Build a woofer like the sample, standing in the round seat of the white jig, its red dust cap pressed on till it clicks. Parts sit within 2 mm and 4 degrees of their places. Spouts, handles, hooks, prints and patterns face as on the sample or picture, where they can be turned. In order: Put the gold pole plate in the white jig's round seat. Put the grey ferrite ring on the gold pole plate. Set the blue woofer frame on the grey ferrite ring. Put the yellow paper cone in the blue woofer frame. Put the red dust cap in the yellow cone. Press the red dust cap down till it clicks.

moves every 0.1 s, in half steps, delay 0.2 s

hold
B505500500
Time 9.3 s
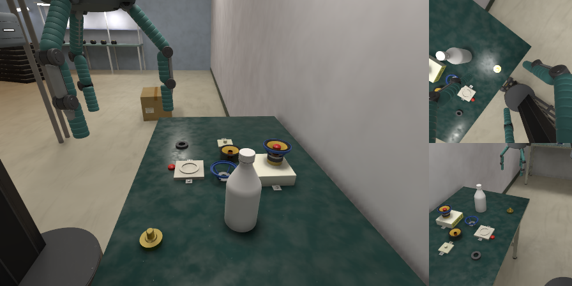C528 R465527324506600492486493401128e425416356

B517500500
B530500500
B533500500
B523500500
hold
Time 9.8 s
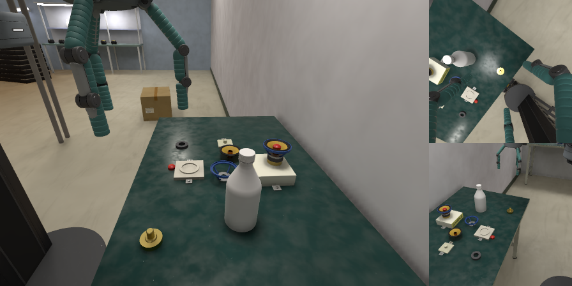C528 R473527324506600493486493401128e431416357

hold
hold
hold
hold
hold
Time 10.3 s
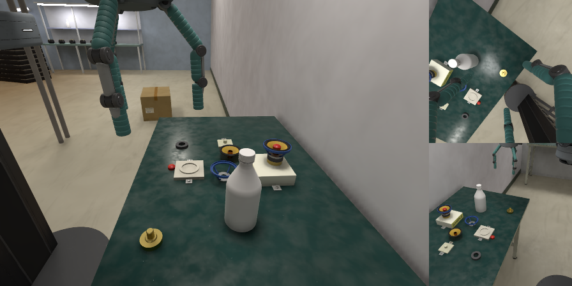C528 R477527324506600493486493401128e437416357

hold
hold
R500508500e500508500
R502524501e500524500
R500540500e500540500
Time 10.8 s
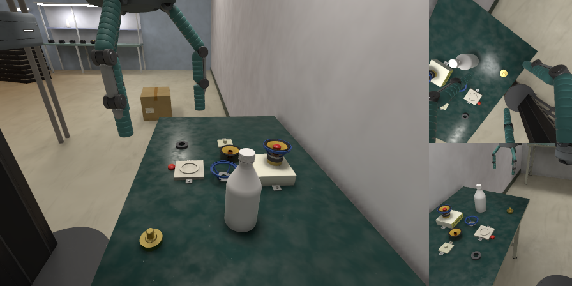C528 R477527324506600492486493401128e437416357

R500550500e503548499
R500552500e503548497
R502548501e503546499
R500544500e500544500
R500540500e499542502
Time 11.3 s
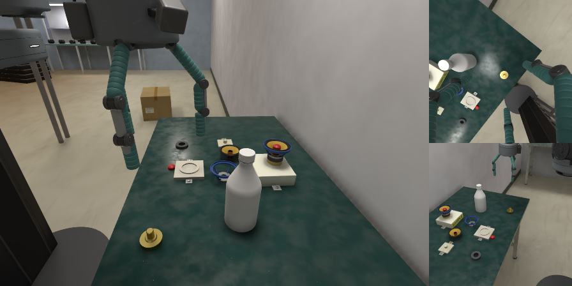C528 R478539325505600493486493401128e437426357

R500532500e497536503
R500516500e497522503
hold
hold
hold
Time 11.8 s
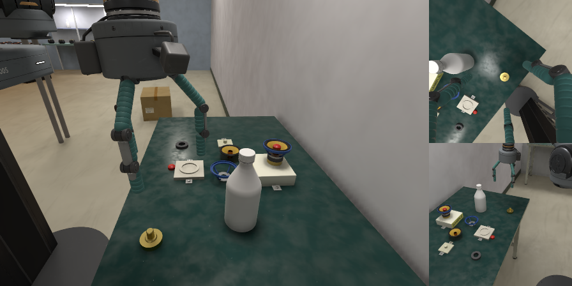C528 R478547324506600492486493401128e437436357

hold
R495510502498496499460
R489520504499492497460
R486528507498486495460
R482532505494480493460
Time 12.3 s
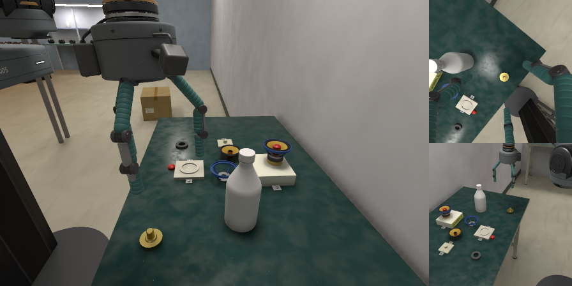C528 R477549325506599492488493401126e437436358

R481536507493474490460
R481540509493470490460
R481542509493468492460
R481540507493466497460
R482540505495466502460
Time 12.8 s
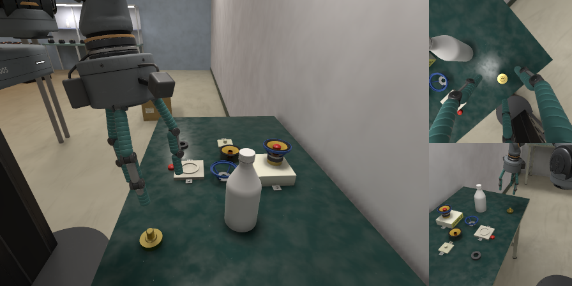C528 R472558327516598490509488401084e435437357

R485540504497466507466
R487540505500468513500
R489540504505472518500
R492542503510474522500
R495544502510476520500
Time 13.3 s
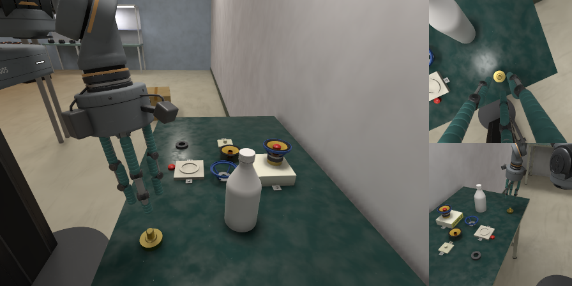C528 R468569328513599492540488409039e437443352

R496546500507484514500
R497544501503492508500
R499534502501496503500
R500520500
R500508500
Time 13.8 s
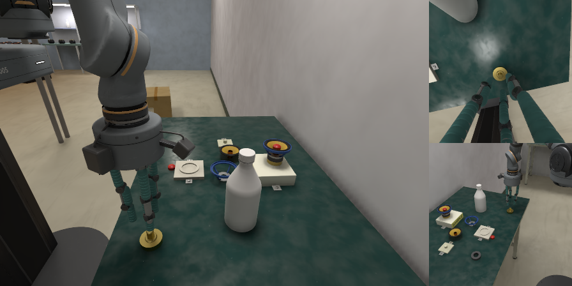C528 R467581329499600500554500416036e445454346

hold
hold
hold
R503518499502500501500
R504536500
R504542500
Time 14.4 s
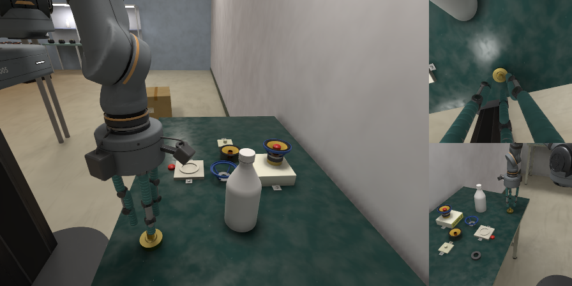C528 R467582329500600500554500416036e446456345

R501534498500500500474
R498522499
R500512500
hold
hold
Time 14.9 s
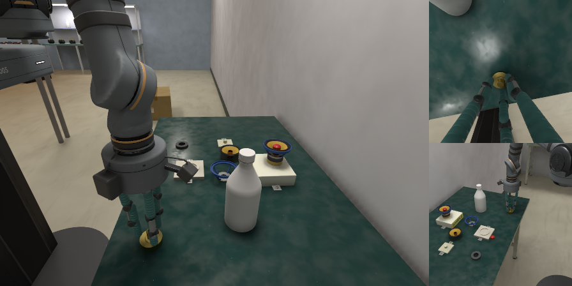C528 R467591329499600501555501416029e449463343

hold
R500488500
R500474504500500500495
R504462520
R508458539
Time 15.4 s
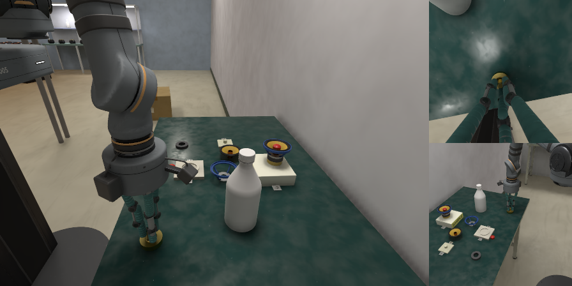C528 R467591329499600501555501416014e449463343

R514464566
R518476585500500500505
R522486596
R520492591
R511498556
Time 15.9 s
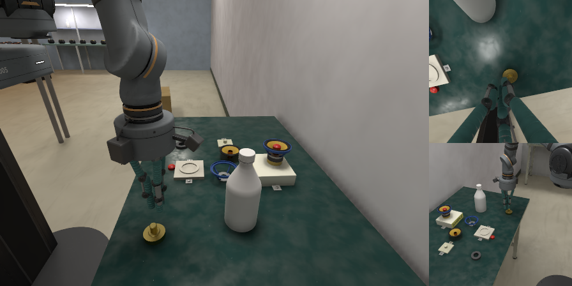C528 R470582342500600500555500416010e449455355

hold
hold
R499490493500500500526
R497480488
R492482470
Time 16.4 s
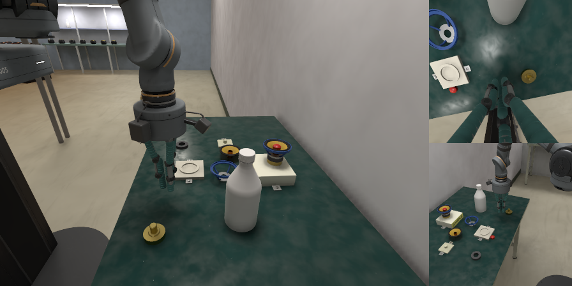C528 R473581354500600500554500416010e451453365

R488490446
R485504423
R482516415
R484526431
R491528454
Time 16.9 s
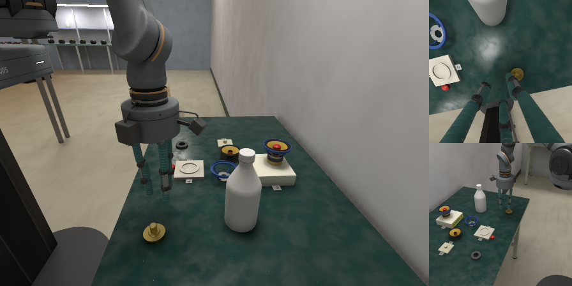C528 R470578343500600500555500416036e448451357

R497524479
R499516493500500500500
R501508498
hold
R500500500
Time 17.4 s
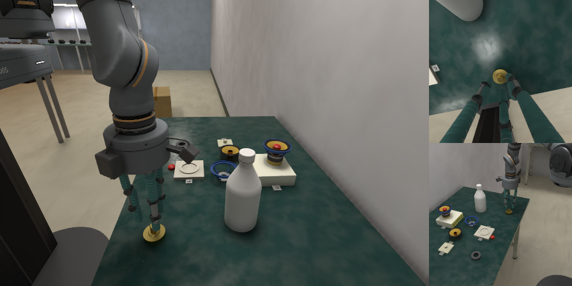C528 R468584332499600501555501416036e448457347

hold
hold
R500514500
R499528502
R499532502
R500526500500500500473
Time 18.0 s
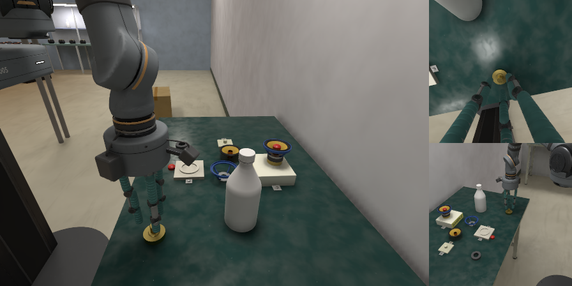C528 R468586332500600501554501416036e448458347

R500516500
R500508500
R500504500
hold
hold
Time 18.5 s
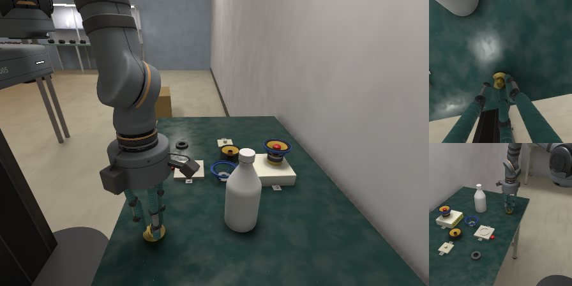C528 R468591332499600501554501416024e449463346

hold
R500500500500500500494
R500500500500500500504
hold
hold
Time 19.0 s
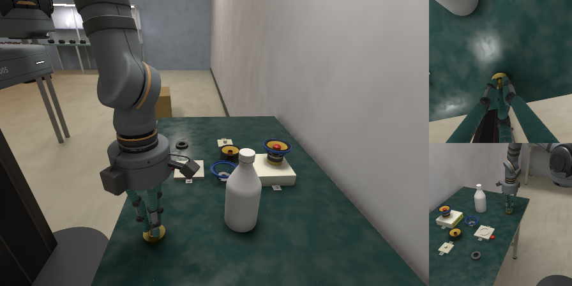C528 R468592332500600501554501416014e450464346

R499486502
R501472507
R504462524
R511458547
R517464576
R521472598
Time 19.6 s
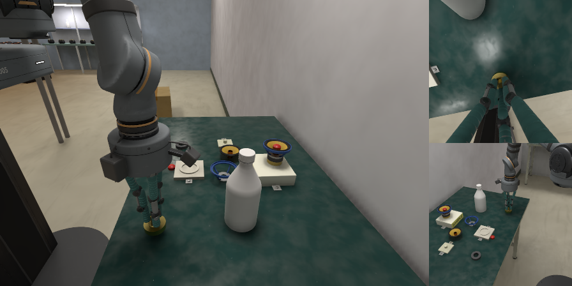C528 R469586335500600501554501416014e449459348

R523484608
R523492608
R523496608
R523496608
R525500608
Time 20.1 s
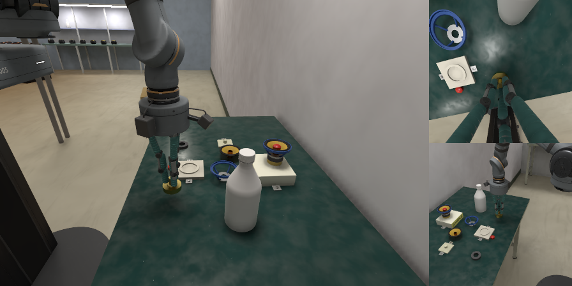C528 R474581362499600500554500416014e452453369

R524502606
R520508591
R515510571
R509516542
R504516520
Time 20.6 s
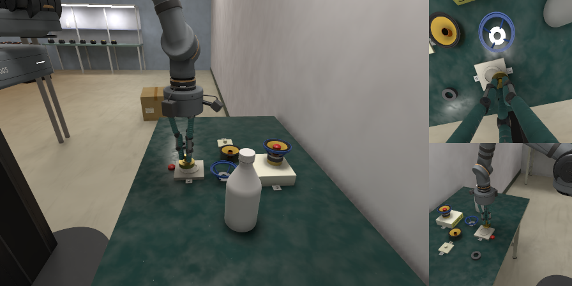C528 R480582388499600500554500416014e454455391

R502510505
hold
hold
hold
hold
R498508499
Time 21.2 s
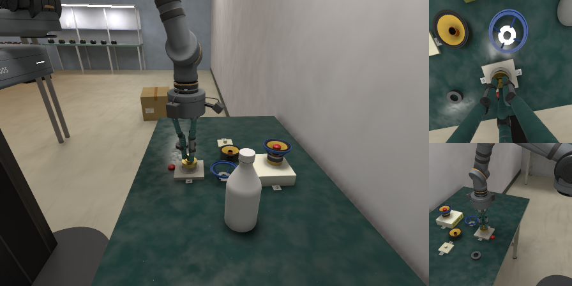C528 R481585393499600500554501416014e456458395

R496516498
R498514499
R500508500
R500506500
R500506500
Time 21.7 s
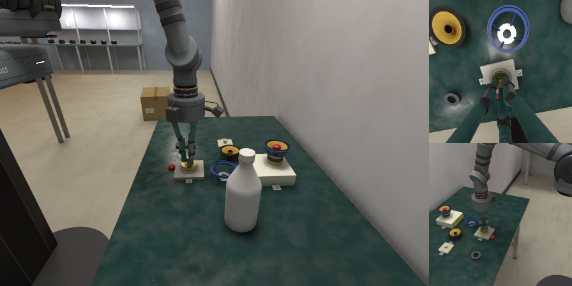C528 R481588392499600500554501416014e456460395

hold
R500500500
hold
hold
R500500500500500500510
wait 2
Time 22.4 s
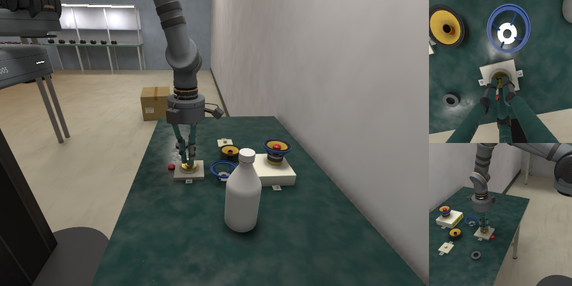C528 R481589393499600500554501416014e457461395

hold
R498494499
R498480499
R497462505500500500536
R496448514
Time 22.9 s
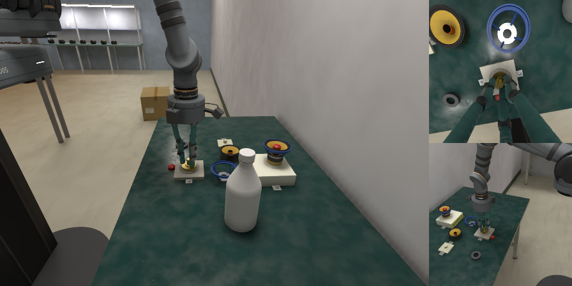C528 R481588392499600500554501416024e457461395

R491452538
R480474572
R472498597
R470516607
R471528606
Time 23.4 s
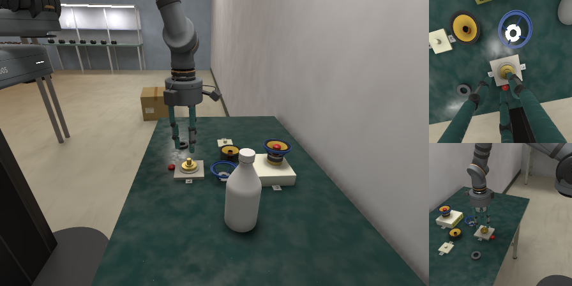C528 R478578400500600500554501416048e452452402

R473534600
R475534588
R482534567
R489530539
R497522516
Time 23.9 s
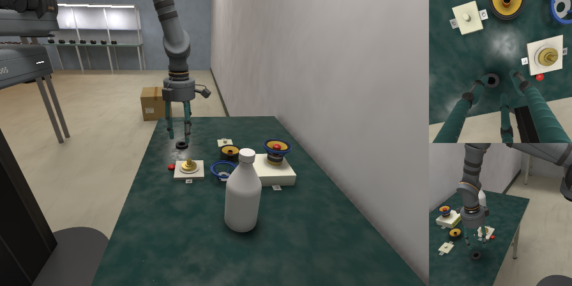C528 R471585427499600500554500416060e448457423

R500512504
R500504500
hold
hold
hold
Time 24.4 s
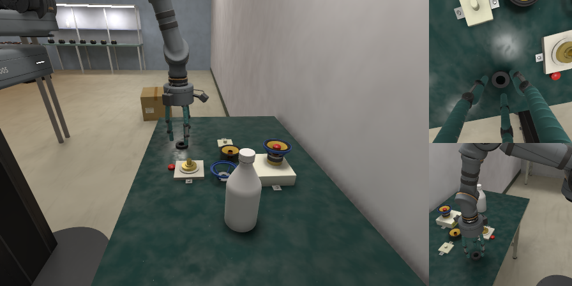C528 R470590433499600500554500416060e448461427

R500512500
R500522500
R500524500
R500520500500500500483
R500514500
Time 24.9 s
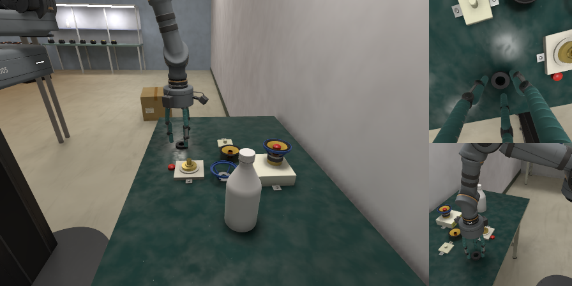C528 R469592433499600500554500416060e449463427

R500508500
hold
hold
R501488498
R501472494500500500495
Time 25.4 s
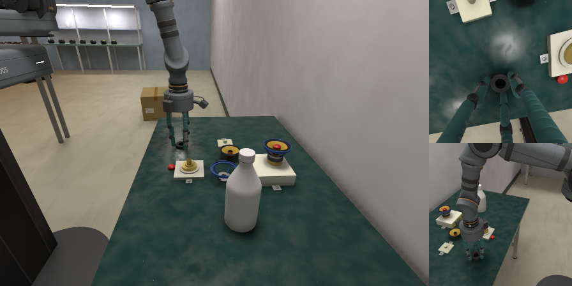C528 R469596433499600500554500416047e450466428

R506458478
R510450460
R520448434
R525454412
R528462403
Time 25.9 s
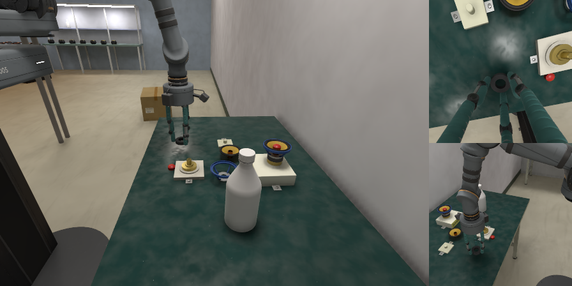C528 R471588428500600500555500416047e449459424

R529470399
R529482399
R528496403498500499500
R519522430
R511544461
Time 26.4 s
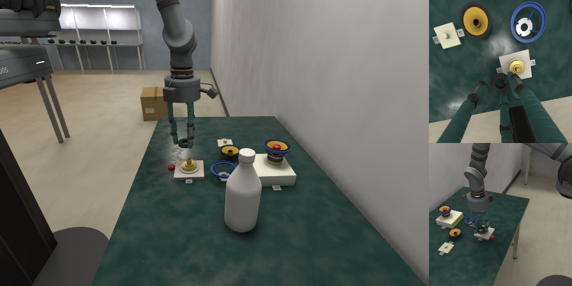C528 R478578403499600501554501416047e452452403

R506544487
R501530498
R500512500
hold
hold
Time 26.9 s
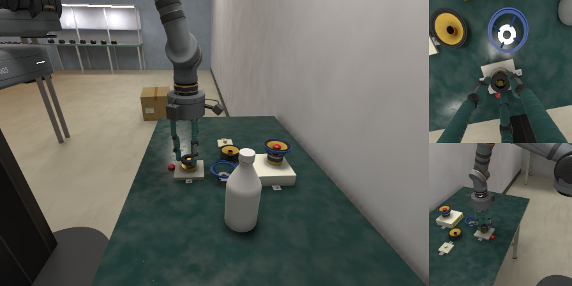C528 R481586393499600500555500416047e456459395

hold
hold
R497506501
R500510500
R500510500
R500506500
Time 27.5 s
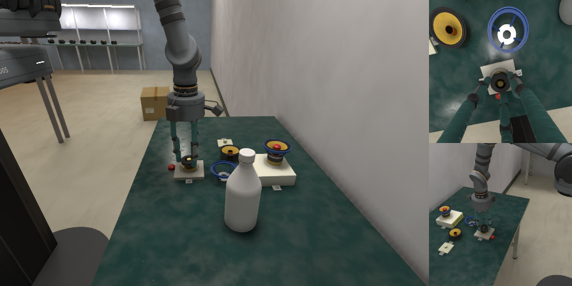C528 R481587393500600500555500416047e456460395

R500504500
R500504500
hold
hold
R500502500500500500510
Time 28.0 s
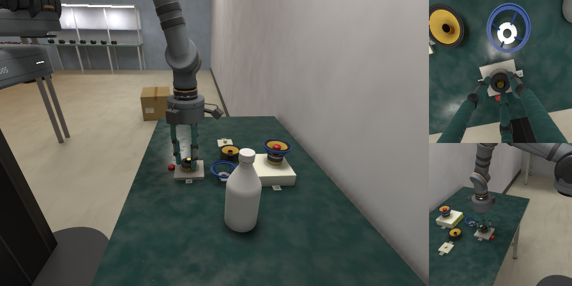C528 R481589393500600500554500416047e457461395

hold
hold
hold
R500498500
R502488501
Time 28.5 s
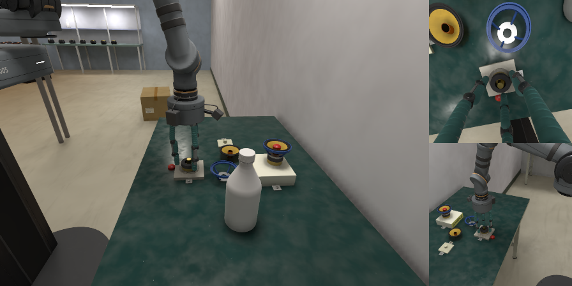C528 R481590393499600500554500416057e457462395

R504474500500500500538
R516462494
R532458488500498500500
R557464482500496500500
R578476474499494502500
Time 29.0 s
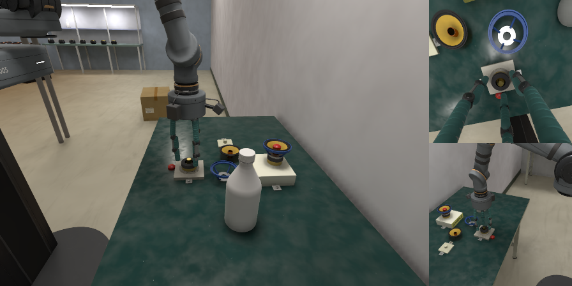C528 R482584392500600500554500416061e456458395

R589492471501492503500
R586504472502492501500
R567518478
R543528487501498498500
R522526495
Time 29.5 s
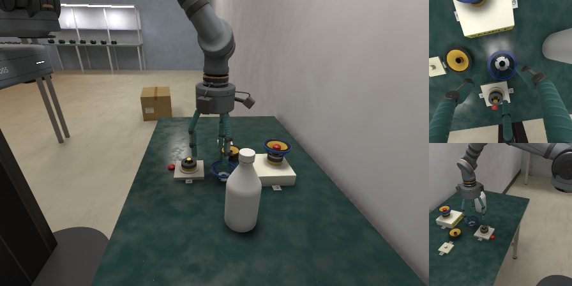C528 R502579386498600500559501419095e461464389

R507518499
hold
R500502500
hold
hold
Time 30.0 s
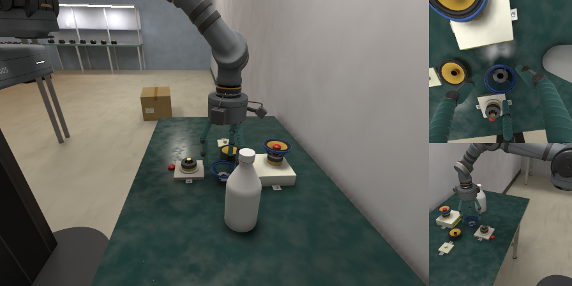C528 R508585384498600500560501420095e464472387

R500514500
R502524501
R502526501498500499500
R500522500499500497485
R500514500
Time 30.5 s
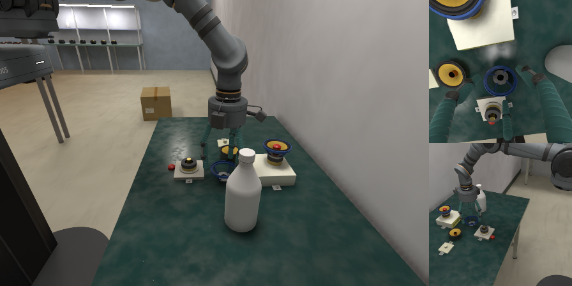C528 R508588384499600500560501420095e465474387

R500508500
hold
hold
hold
hold
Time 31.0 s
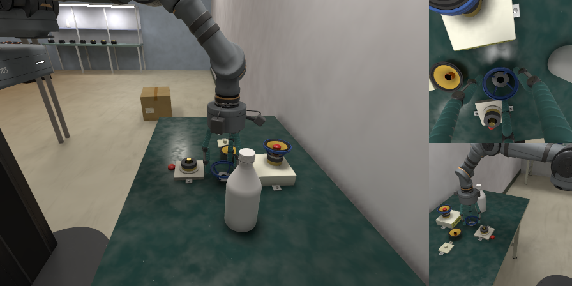C528 R508591384500600500560500420082e465477387

R500500500500500500497
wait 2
R500488500
R498474499
R488460503
R474450508500502500500
R450450518500506500500
R427456524499510502500
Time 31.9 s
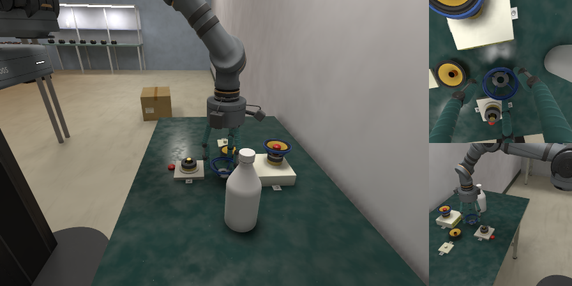C528 R507586384500600500560500420082e464472388

R412466528499512502500
R412480528499512502500
R425498523
R444514516
R470522508501502503500
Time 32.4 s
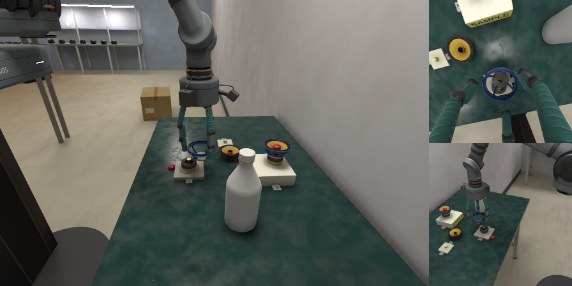C528 R488576390501600500553499415082e454453394

R492522503
R500514500
hold
hold
hold
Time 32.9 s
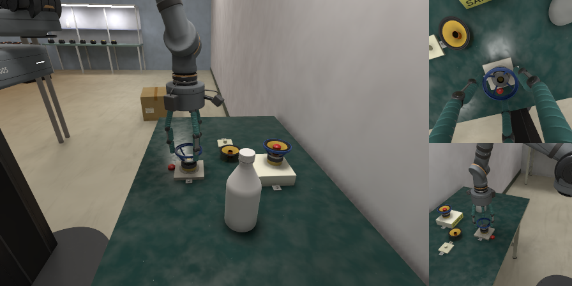C528 R481580392500600500551500414082e454454396

hold
R500504500
R497508501
R497508501
R500506500
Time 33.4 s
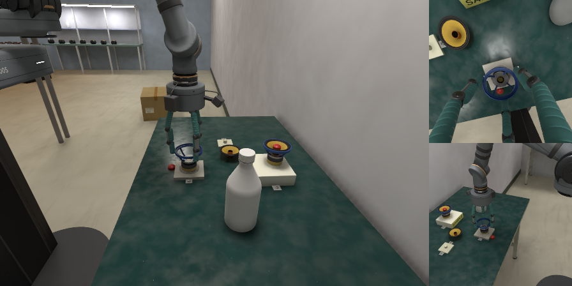C528 R481580392499600500551500414082e454454395

R500506500
R500506500
hold
hold
R500502500500500500510
